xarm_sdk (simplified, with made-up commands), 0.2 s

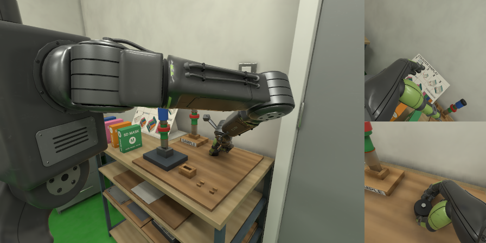R 596 -279 831, 19 47 -86, 93 -36 1, 39, tips 15 21 124, 24 75 125, 6 75 125, -10 40 61, -21 40 55. L 429 298 1220, 53 -81 -25, -84 -54 -3, 96, tips 15 12 123, 21 -106 124, 4 -106 125, -13 -107 122, -28 -104 102. Base. Camera -175 -440 1213, 88 38 -29, 39 -92 -1
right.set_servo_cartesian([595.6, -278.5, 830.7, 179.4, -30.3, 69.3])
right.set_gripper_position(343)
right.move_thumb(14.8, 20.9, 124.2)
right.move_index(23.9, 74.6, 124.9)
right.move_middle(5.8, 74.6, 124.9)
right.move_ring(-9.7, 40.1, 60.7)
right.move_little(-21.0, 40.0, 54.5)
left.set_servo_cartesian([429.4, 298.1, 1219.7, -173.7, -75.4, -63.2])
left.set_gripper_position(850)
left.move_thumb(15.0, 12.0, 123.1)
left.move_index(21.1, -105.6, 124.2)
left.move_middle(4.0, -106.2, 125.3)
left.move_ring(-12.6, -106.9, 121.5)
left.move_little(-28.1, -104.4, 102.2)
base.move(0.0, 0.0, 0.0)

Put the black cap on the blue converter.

right.set_servo_cartesian([595.6, -278.7, 830.4, 179.4, -30.3, 69.3])
right.set_gripper_position(214)
right.move_thumb(16.8, 41.9, 119.2)
right.move_index(22.9, 62.6, 122.9)
right.move_middle(5.8, 63.6, 121.9)
right.move_ring(-9.7, 40.1, 58.4)
right.move_little(-20.9, 39.8, 53.0)
left.set_servo_cartesian([429.3, 298.1, 1219.8, -173.5, -75.4, -63.4])
